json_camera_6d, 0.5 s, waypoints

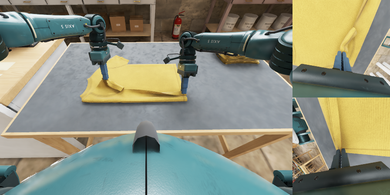R 171 -31 542, 0 95 33, 0 -33 95, 4. L -190 -98 555, 0 82 57, 1 57 -82, 3. Base. Head 0 52. Camera 1280, 0 -62 -79
{"right": {"position": [0.171, -0.031, 0.542], "rotation": [-1.000, -0.004, 0.003, 0.004, -0.326, 0.945], "gripper": 0.004}, "left": {"position": [-0.190, -0.098, 0.555], "rotation": [1.000, -0.007, 0.006, 0.009, 0.566, -0.825], "gripper": 0.003}, "base": [0.000, 0.000, 0.000], "head": [0.000, 0.906]}

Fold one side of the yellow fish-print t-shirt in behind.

{"right": {"position": [0.171, -0.031, 0.545], "rotation": [-1.000, -0.005, 0.002, 0.003, -0.296, 0.955], "gripper": 0.000}, "left": {"position": [-0.190, -0.102, 0.586], "rotation": [1.000, -0.007, 0.005, 0.008, 0.536, -0.844], "gripper": 0.005}, "base": [0.000, 0.000, 0.000], "head": [0.000, 0.905]}
